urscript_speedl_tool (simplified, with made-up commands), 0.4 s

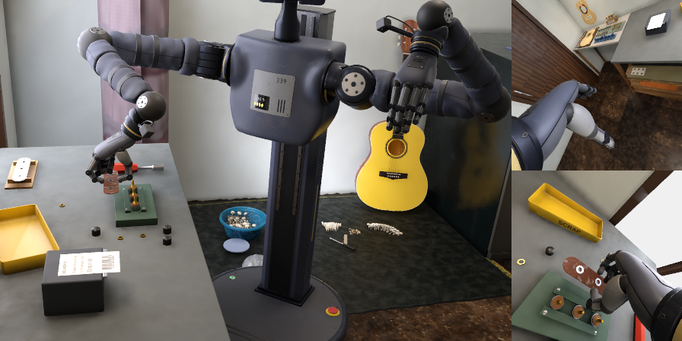R -323 666 1393, 0 100 0, -97 0 -23, 18, tips 17 23 107, 17 69 108, 6 43 69, -10 41 62, -21 40 56. L 325 394 1217, 0 100 0, 45 0 89, 96, tips 15 12 123, 21 -106 124, 4 -106 125, -13 -107 122, -28 -104 102. Camera 740, 2 40 92, 100 -6 0

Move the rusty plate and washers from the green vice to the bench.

right: speedl(in_tool([0.010, 0.134, 0.108, 0.00, 0.00, 0.00]), a=5)
right: rq_move(245)
right: set_thumb([0.000, 0.000, 0.000])
right: set_index([0.000, 0.000, 0.000])
right: set_middle([0.000, 0.000, 0.000])
right: set_ring([0.000, 0.000, 0.000])
right: set_little([0.000, 0.000, 0.000])
left: speedl(in_tool([0.000, 0.000, 0.000, 0.00, 0.00, 0.00]), a=5)
left: rq_move(0)
left: set_thumb([0.000, 0.000, 0.000])
left: set_index([0.000, 0.000, 0.000])
left: set_middle([0.000, 0.000, 0.000])
left: set_ring([0.000, 0.000, 0.000])
left: set_little([0.000, 0.000, 0.000])
